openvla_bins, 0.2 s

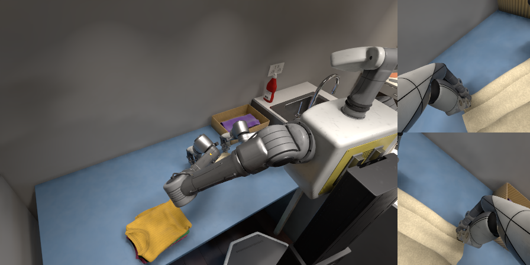R 165 109 1453, 5 85 53, -53 -43 73, 0, tips 18 47 133, 25 55 135, 6 53 134, -11 55 131. L -15 173 1364, 4 84 54, 54 43 -72, 0, tips 18 -46 134, 24 -55 135, 6 -54 135, -11 -56 131. Base. Camera 1081, 5 -75 -66

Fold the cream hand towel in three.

127 137 135 128 128 128 0 128 128 128 128 128 128 128 128 128 128 128 128 128 137 136 130 128 128 0 129 123 125 128 131 126 128 130 127 128 128 128 128 128 128
